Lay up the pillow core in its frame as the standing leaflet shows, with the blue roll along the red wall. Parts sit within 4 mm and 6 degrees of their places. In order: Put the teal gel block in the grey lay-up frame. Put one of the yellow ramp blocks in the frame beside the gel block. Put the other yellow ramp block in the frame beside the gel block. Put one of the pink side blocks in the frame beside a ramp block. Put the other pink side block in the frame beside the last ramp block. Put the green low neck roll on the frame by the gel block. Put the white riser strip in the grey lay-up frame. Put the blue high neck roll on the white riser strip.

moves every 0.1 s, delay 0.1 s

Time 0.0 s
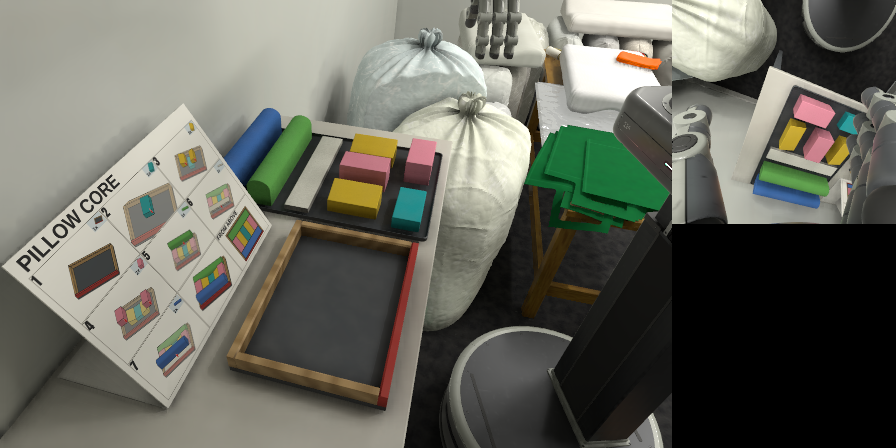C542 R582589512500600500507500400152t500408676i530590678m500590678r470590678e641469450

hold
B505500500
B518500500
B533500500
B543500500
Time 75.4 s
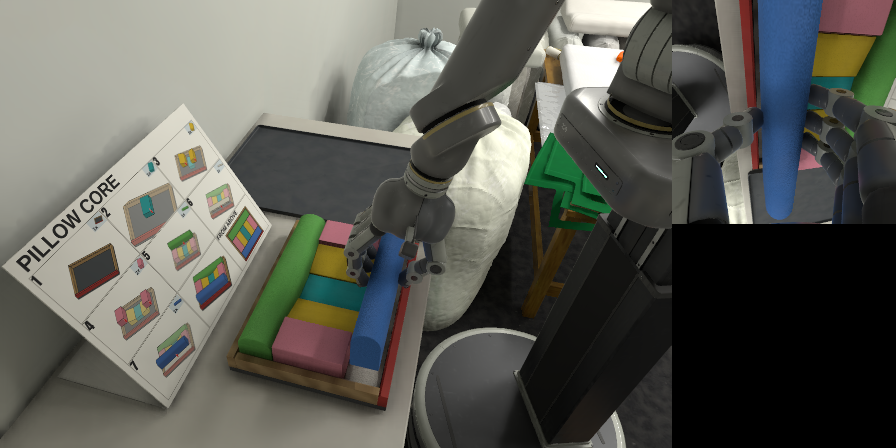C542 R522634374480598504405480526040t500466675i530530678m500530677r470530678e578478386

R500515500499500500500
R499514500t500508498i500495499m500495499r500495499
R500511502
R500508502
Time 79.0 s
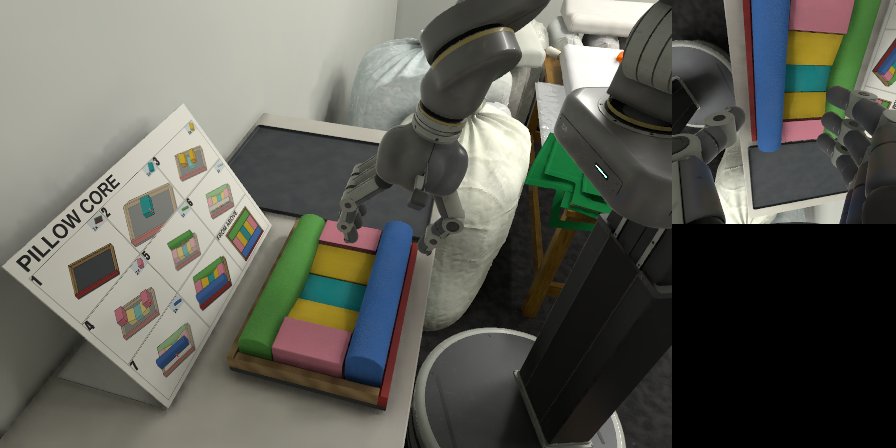C542 R522613374481598506405480525084t500445676i530553678m500553678r470553678e594469395

hold
hold
hold
hold
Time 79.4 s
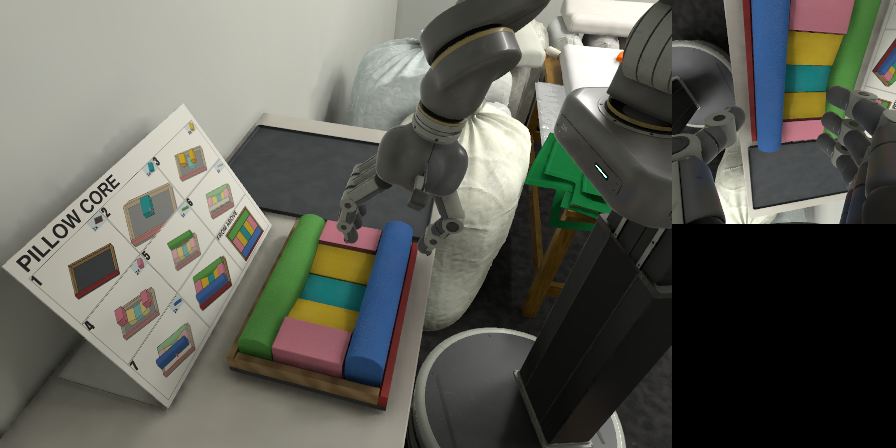C542 R522613374481598506405480525084t500445676i530553678m500553678r470553678e594469395

done
